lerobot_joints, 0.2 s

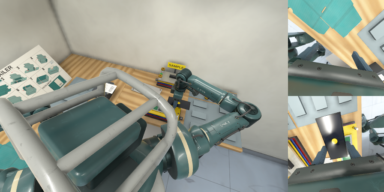R joints 97 86 -95 117 -90 91 -23, 361 -403 967, 0 -1 -100, -81 59 -1, 61. L joints 118 62 -112 135 -79 83 -26, 320 220 998, 0 0 -100, 100 -10 0, 110. Torso joints 392. Base. Camera -78 -51 1654, 60 -20 -77, -29 -96 2
{"right_j1.pos": 96.6, "right_j2.pos": 85.7, "right_j3.pos": -95.3, "right_j4.pos": 116.5, "right_j5.pos": -89.6, "right_j6.pos": 91.1, "right_j7.pos": -22.9, "right_grip.pos": 56, "left_j1.pos": 118.3, "left_j2.pos": 61.8, "left_j3.pos": -112.3, "left_j4.pos": 134.7, "left_j5.pos": -78.7, "left_j6.pos": 83.0, "left_j7.pos": -26.0, "left_grip.pos": 100, "t1.pos": 392.2, "forward.pos": 0.0, "left.pos": 0.0, "turn_left.pos": 0.0}

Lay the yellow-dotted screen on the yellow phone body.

{"right_j1.pos": 98.1, "right_j2.pos": 78.2, "right_j3.pos": -99.0, "right_j4.pos": 118.7, "right_j5.pos": -89.5, "right_j6.pos": 88.4, "right_j7.pos": -13.3, "right_grip.pos": 52, "left_j1.pos": 118.2, "left_j2.pos": 61.8, "left_j3.pos": -112.4, "left_j4.pos": 134.7, "left_j5.pos": -78.9, "left_j6.pos": 82.9, "left_j7.pos": -26.0, "left_grip.pos": 100, "t1.pos": 393.2, "forward.pos": -0.1, "left.pos": -0.1, "turn_left.pos": 0.0}
